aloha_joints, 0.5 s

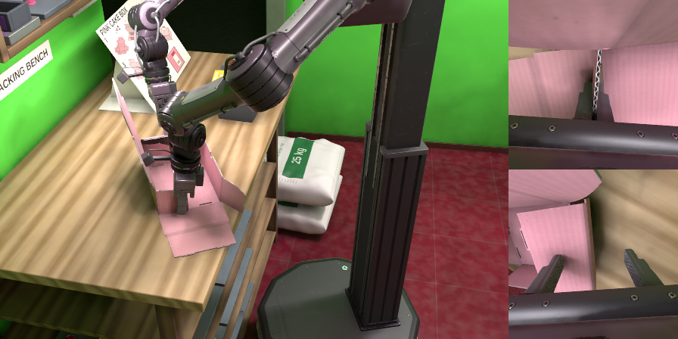R joints 57 35 -84 74 -62 -7 112, 482 -139 931, -4 27 -96, 16 -95 -27, 82. L joints 54 25 -100 72 -48 -28 128, 458 113 846, 15 0 -99, -3 -100 0, 3. Torso joints 945. Base. Camera 434 1208 1710, -11 -81 -57, -99 15 -2
[0.950, 0.434, -1.747, 1.255, -0.830, -0.491, 2.228, 0.02, 0.992, 0.617, -1.467, 1.285, -1.080, -0.118, 1.950, 0.75, 0.945, 0.000, 0.000, 0.000]

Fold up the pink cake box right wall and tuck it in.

[0.933, 0.412, -1.762, 1.213, -0.808, -0.471, 2.200, 0.00, 0.911, 0.547, -1.496, 1.367, -0.911, -0.343, 2.013, 0.61, 0.944, 0.000, 0.000, 0.000]
